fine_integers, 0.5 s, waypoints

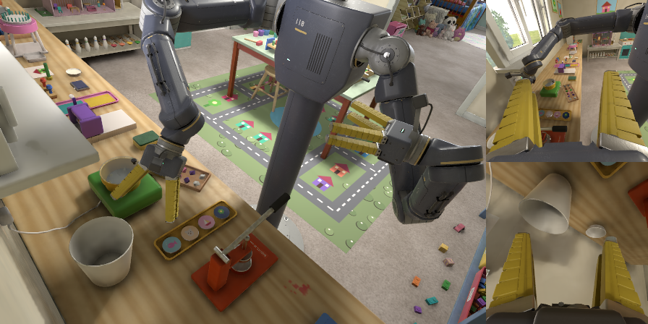R 770 39 964, 59 14 -80, -45 88 -17, 110. L 406 278 1216, 12 -99 -7, -99 -12 -1, 110. Camera 1007 461 1542, -62 -44 -65, -67 73 15
77036,3885,96386,-6491,24070,-198,11020,40621,27813,121591,13444,-12061,12660,11011

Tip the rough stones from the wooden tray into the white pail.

69090,-1762,89413,-12529,23921,-3416,11020,40616,27791,121594,13444,-12060,12657,11015
